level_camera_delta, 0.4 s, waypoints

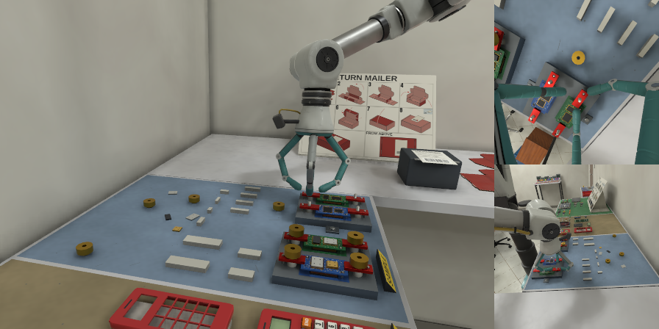R 138 285 651, -2 99 -14, 22 14 96, 42, tips 0 -27 168, 24 14 168, -24 14 168. Base. Camera 298, 0 30 95, 100 -2 0

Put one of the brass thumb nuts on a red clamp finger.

R419474504505482502486t500505498i494496498m506497498
